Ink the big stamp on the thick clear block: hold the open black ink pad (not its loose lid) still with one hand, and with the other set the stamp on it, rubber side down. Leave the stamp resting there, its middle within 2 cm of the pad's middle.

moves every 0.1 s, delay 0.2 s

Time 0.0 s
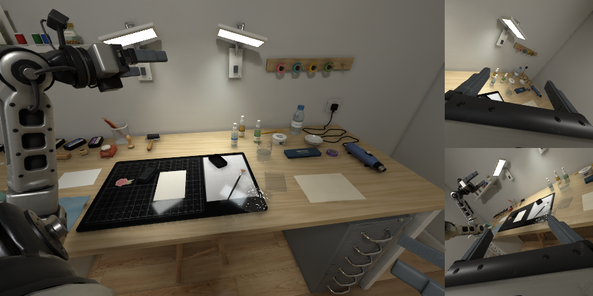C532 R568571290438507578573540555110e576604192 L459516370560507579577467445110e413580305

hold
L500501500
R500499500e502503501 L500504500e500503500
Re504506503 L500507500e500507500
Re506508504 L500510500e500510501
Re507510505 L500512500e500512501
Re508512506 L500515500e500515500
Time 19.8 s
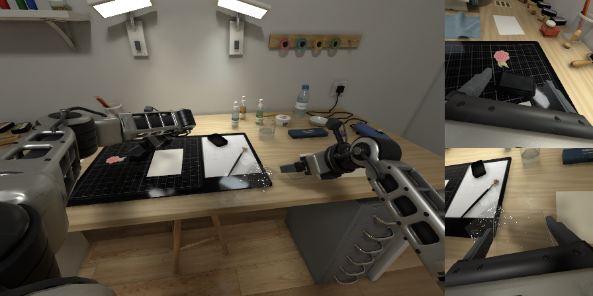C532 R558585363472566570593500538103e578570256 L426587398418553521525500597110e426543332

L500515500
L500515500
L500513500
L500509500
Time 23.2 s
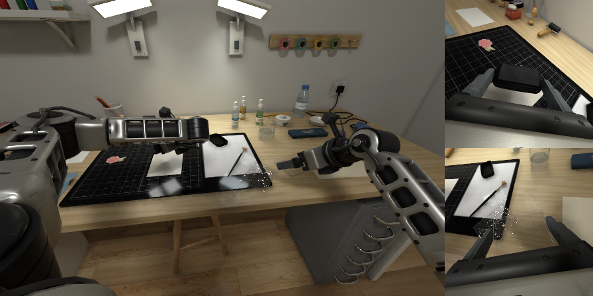C532 R554581364466566567590500544103e577566258 L453582388440553560571500571095e420541328

R489489500500495500500 L529497490500519500500e498494499
R490489500500494500500 L530496490500519500500e496497498
R490489500500494500500 L530496490500519500500
R489489500501495500500 L530496489500519500500
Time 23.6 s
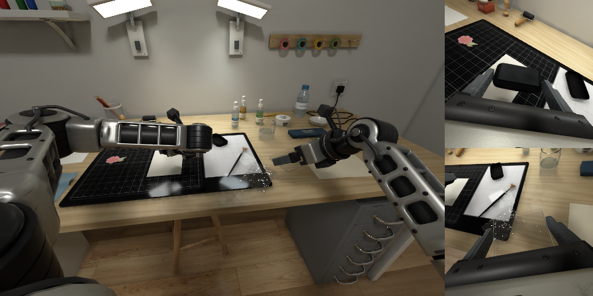C532 R549576364461566564586500551103e576563260 L466581384459553575588500548095e418540328

R489489500500495500500 L530496489500519500500
R489489500500495500500 L530496489500519500500
R489489500500495500500 L530496488500519500500
R489489499500494500500 L530496487500519500500
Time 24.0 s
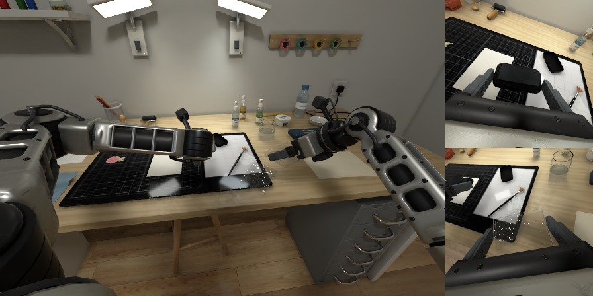C532 R545572364457566562582500557103e574560262 L477579380479553582597500525095e417540327

R490489500500494500500 L530496488500519500500
R489489500500495500500 L530496488500519500500
R489489500500495500500 L530496487500519500500
R490489500500495500500 L531496486500519499500
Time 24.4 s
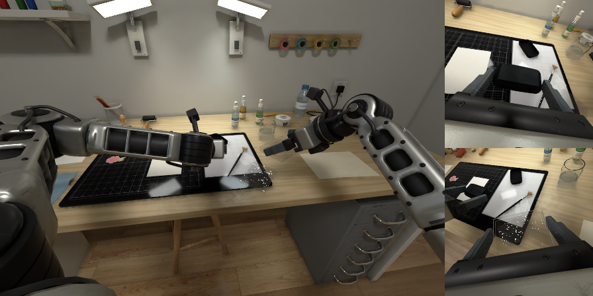C532 R540567364451566557576500565103e572555265 L492577374506553585600501493095e417540327

R491490500500495500500 L531496486499519499500
R491490500500495500500 L530496486500520500500e500496500
R492491499500496500500 L529495486500520500500e501495500
R493492499500497500500 L529496486500519500500
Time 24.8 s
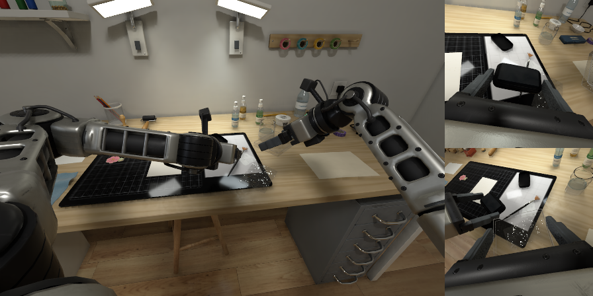C532 R536563364448566554572500570103e570551266 L503576369526553580595500469095e417540327

R494494500500497501500 L530497485500519500500
R495494501501497501500e499491503 L530496485500519500500
R496496500501498500500e502493501 L528496485500518500500
R498497500500499500500e500495501 L526495486500517499500
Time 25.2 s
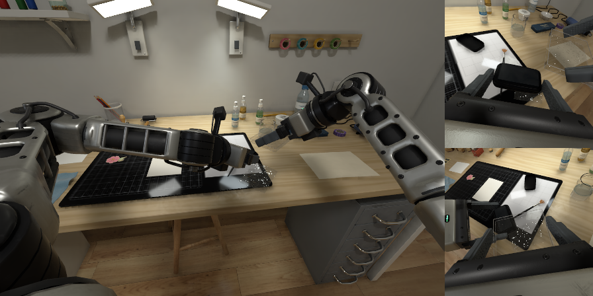C532 R533559364444565551567501574103e568547268 L518574361551553568580500440095e418538328

R498498500500499500500 L519497489500513499500
R498499499 L512498493500509500500
R497502498 L506499497
R495508496
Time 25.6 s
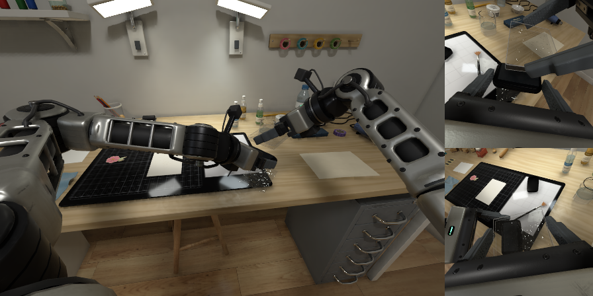C532 R532558364443565550566500575103e568545268 L527573357564553556566500425095e420538328

R493513494 L500500500
R493515493
R495515495
R496513498
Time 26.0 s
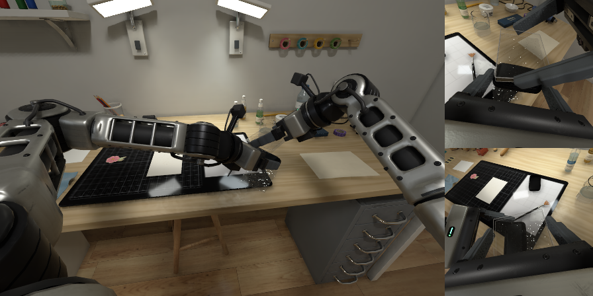C532 R529562362443565550566500575103e569551266 L528572356566553554563500423095e420538329

R498510499
R500509499
R501506500
hold
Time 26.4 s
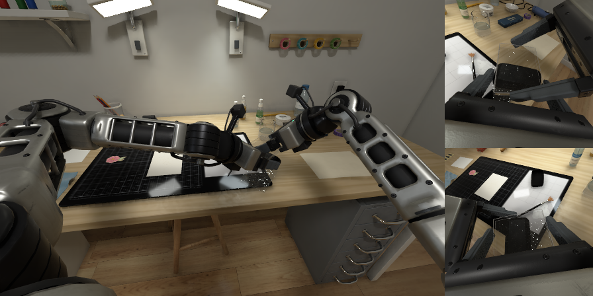C532 R528567361443565550566500575103e569554266 L528572356566553554563500423095e420538329

hold
R500501500500500499510
hold
R500499500
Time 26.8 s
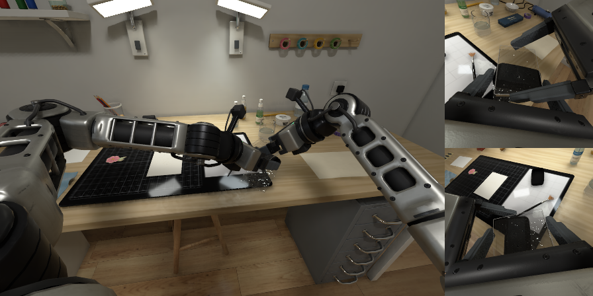C532 R528568361443565550566500575104e569555266 L528573356565553554563500423095e420538329

R501493499
R504487497
R508481493
R513476489
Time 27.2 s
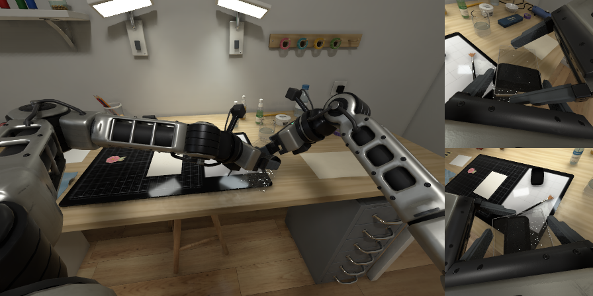C532 R528567361443566550566500575110e569554266 L528572356566553554563500423095e420538329

R519473483 L497500502500498500500
R524473479 L492501504500495500500
R521478482 L485502508500491500500
R514485488e509498496 L479503511500486500500
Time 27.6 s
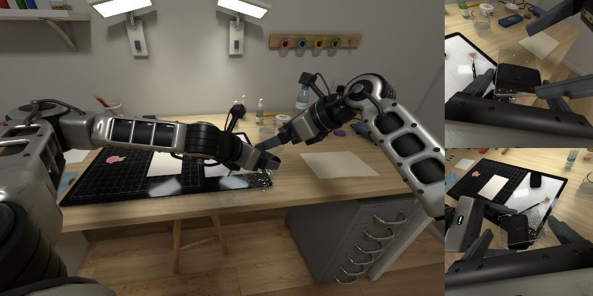C532 R535556355444566550566500575110e578552263 L527572356564553555565500424095e420538328

R507493494 L474504514500483500500
L472504515501482500500
R500500500 L471504515501482500500
L471504514500481500500
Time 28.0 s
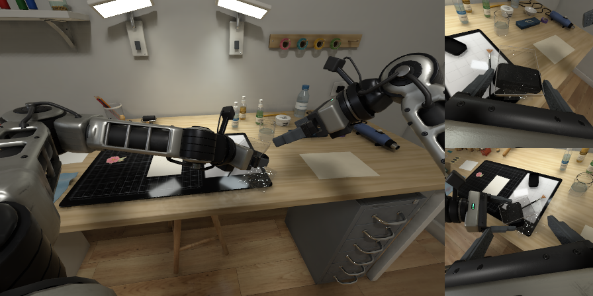C532 R540551350444566550566500575110e581552261 L518574361551553567579500439095e417539327

L471504514500481500500
L471504514500481500500
L470504514500482500500
L470504513500482500500e501498500
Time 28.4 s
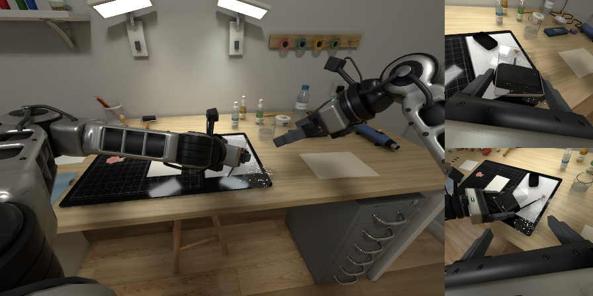C532 R540551350443566550566500575110e581552261 L507576367534553578592500460095e417540326

L470504513500481500500
L471504513500481500500
L471505512500482500500
L471504512500482500500
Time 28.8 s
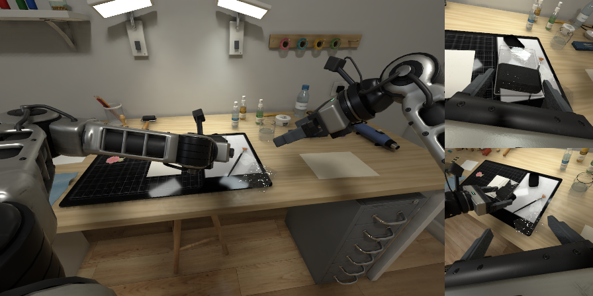C532 R540551350443566550566500575110e581552261 L494578373511553584599500487095e416539326

L471504512500481501500
L471504512500481501500
L471504511501482500500
L471504511501482500500
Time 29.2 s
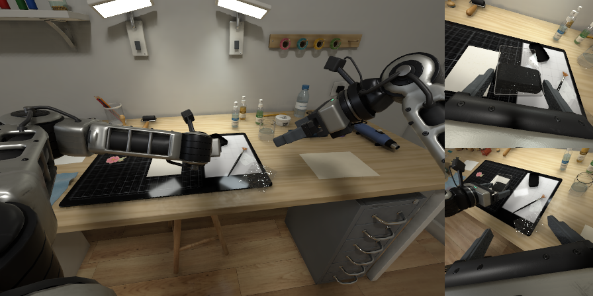C532 R540551350443566550566500575110e581552261 L480580379485553583598500518095e417540327

L471504511500481500500
L471504510500481500500
L471503510500482500500
L471503510500482500500e505498503
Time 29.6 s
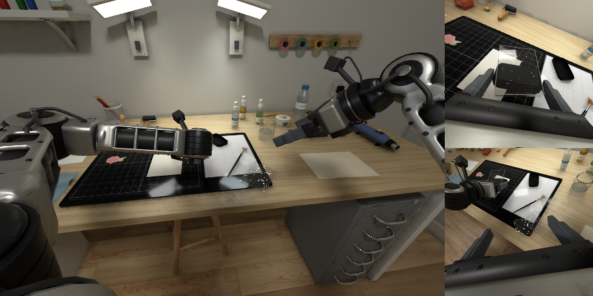C532 R540551350443566550566500575110e581552261 L469582383465553577591500542095e418541327

L471504510500482500500
L472504509500482500500
L472504509500481501500
L473503509501481501500
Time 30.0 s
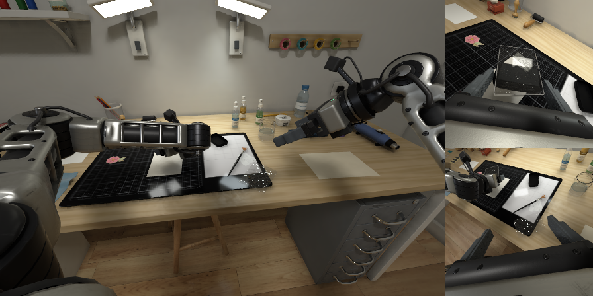C532 R540551350443566550566500575110e581552261 L454584388443553563574500567095e420541328

L472504509500482500500
L472504509500482500500
L473504509500482500500
L474504509501482500500
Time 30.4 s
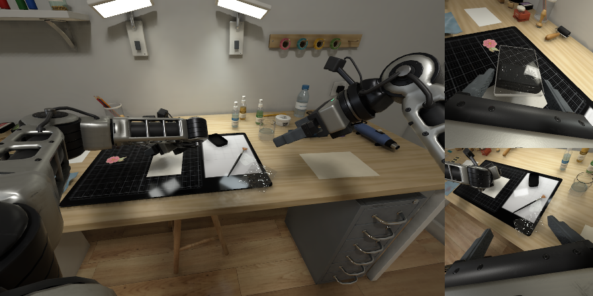C532 R540551350443566550566500575110e581552261 L442586392428553544552500585095e423542330

L474507509500484500500
L474511509500488500500
L479515508500493500500
L486516506
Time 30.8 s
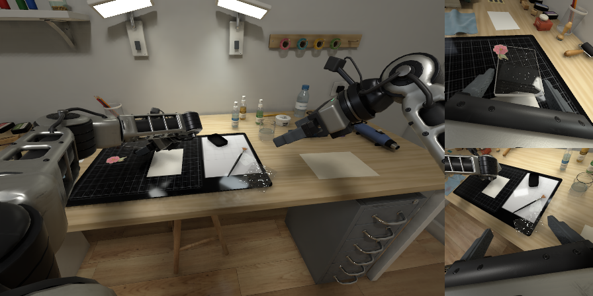C532 R540551350443566550566500575110e581552261 L432588396420553526531500595095e426544332

L494514503
L498512501
L500507500
L500503500500500501515
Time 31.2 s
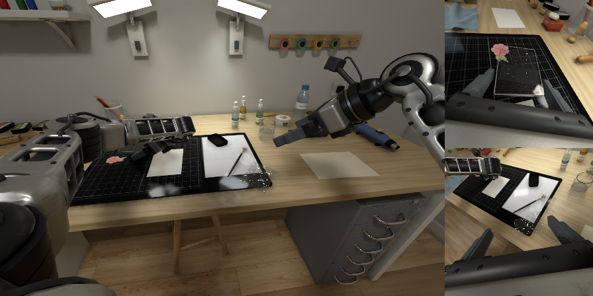C532 R540551350443566550566500575110e581552261 L426595398418553521525500597095e428546332

hold
hold
hold
L501500500
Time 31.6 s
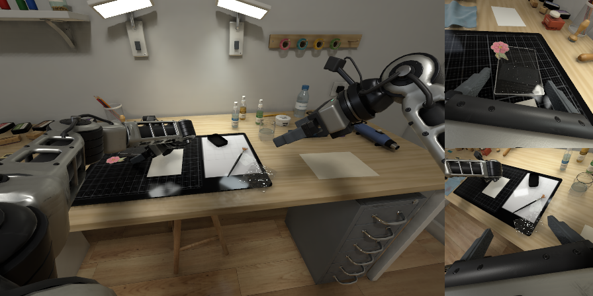C532 R540551350443566550566500575110e581552262 L426596399418552521525500597110e428547332

L504495499
L509489498
L514482496
L519478495
L526473493e507487504
